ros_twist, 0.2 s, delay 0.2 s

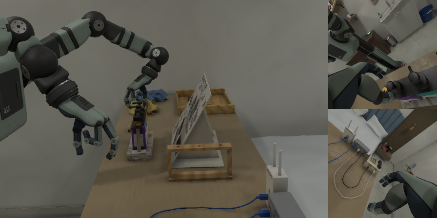R 472 -362 307, -1 1 -100, 98 -19 -1, 55, tips 12 6 104, 20 73 105, 5 73 106, -8 34 56. L 418 413 203, 0 0 -100, 86 51 0, 46, tips 13 -10 104, 20 -68 105, 5 -69 105, -9 -34 55. Base. Camera 709 -1155 603, -12 96 -26, 99 11 -5

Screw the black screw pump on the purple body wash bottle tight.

right_twist: {linear: {x: -0.001, y: 0.002, z: 0.001}, angular: {x: 0.00, y: 0.00, z: 0.00}}
right_gripper: {position: 0.055}
right_thumb: {thumb_x: 0.000, thumb_y: 0.000, thumb_z: 0.000}
right_index: {index_x: 0.000, index_y: 0.000, index_z: 0.000}
right_middle: {middle_x: 0.000, middle_y: 0.000, middle_z: 0.000}
right_ring: {ring_x: 0.000, ring_y: 0.000, ring_z: 0.000}
left_twist: {linear: {x: -0.002, y: -0.002, z: -0.001}, angular: {x: 0.00, y: 0.01, z: 1.96}}
left_gripper: {position: 0.046}
left_thumb: {thumb_x: 0.000, thumb_y: 0.000, thumb_z: 0.000}
left_index: {index_x: 0.000, index_y: 0.000, index_z: 0.000}
left_middle: {middle_x: 0.000, middle_y: 0.000, middle_z: 0.000}
left_ring: {ring_x: 0.000, ring_y: 0.000, ring_z: 0.000}
cmd_vel: {linear: {x: 0.000, y: 0.000}, angular: {z: 0.00}}
